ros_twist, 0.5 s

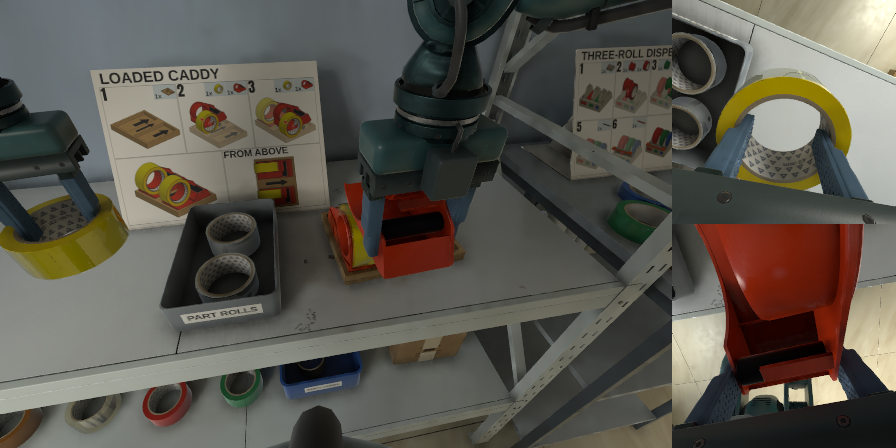R 349 -95 194, -1 0 -100, 18 -98 0, 75. L 402 300 181, 0 0 -100, -27 96 0, 56. Base. Head -3 40. Camera 114 -4 411, 76 -4 -64, -5 -100 0

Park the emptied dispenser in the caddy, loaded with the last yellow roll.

right_twist: {linear: {x: -0.003, y: 0.006, z: -0.001}, angular: {x: 0.00, y: 0.00, z: -0.05}}
right_gripper: {position: 0.060}
left_twist: {linear: {x: 0.001, y: -0.030, z: 0.001}, angular: {x: -0.17, y: 0.03, z: 0.02}}
left_gripper: {position: 0.062}
cmd_vel: {linear: {x: 0.000, y: 0.000}, angular: {z: 0.000}}
head: {pan: 0.00, tilt: 0.00}
